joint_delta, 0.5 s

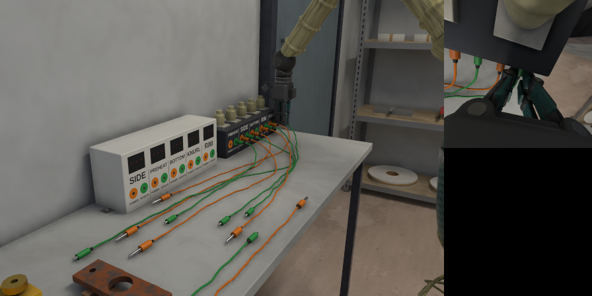R joints 148 30 -29 100 -11 -37 -15, 604 -671 57, 0 -1 -100, -28 -96 1, 11. Torso joints 541. Camera 423 799 433, 27 -91 -32, -96 -28 -1

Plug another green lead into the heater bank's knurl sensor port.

R499499500499501498500489
